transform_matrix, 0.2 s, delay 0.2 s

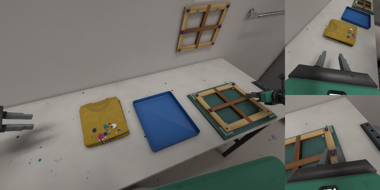R 485 -728 45, 74 -1 -67, 0 -100 0, 25. L 488 346 143, 27 -68 -68, -93 -37 1, 43. Base. Camera 131 -19 570, 67 -15 -72, -22 -97 0
right matrix: 0.672 -0.004 0.740 0.485 0.000 -1.000 -0.005 -0.728 0.740 0.003 -0.672 0.045; gripper: 0.025
left matrix: 0.257 -0.928 0.268 0.488 -0.628 -0.371 -0.684 0.346 0.734 0.007 -0.679 0.143; gripper: 0.043
base: 0.000 0.000 0.000

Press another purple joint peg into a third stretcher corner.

right matrix: 0.681 -0.005 0.732 0.474 -0.002 -1.000 -0.005 -0.789 0.732 0.002 -0.681 0.079
left matrix: 0.257 -0.928 0.268 0.487 -0.627 -0.371 -0.685 0.346 0.735 0.007 -0.678 0.143
